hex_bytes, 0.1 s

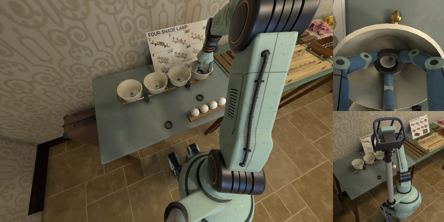R 219 518 567, -1 100 0, 10 0 -99, 41, tips 0 -29 146, 25 14 145, -25 15 146. Base. Head -22 62. Camera 625, 0 88 47, 100 0 0

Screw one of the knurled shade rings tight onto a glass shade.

800800800800800800D05800800800800800800800800800800800800800800
